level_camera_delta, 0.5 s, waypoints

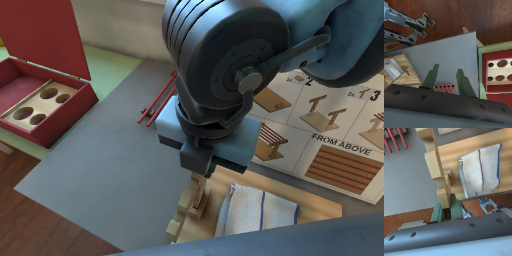R 17 277 129, -1 100 1, 92 1 -39, 12. L -391 225 151, 21 98 2, -63 12 77, 40. Base. Head -8 53. Camera 507, 0 80 60, 100 0 0

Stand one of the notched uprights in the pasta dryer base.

R500513500500500500488 L500500500 B500500500 E500500
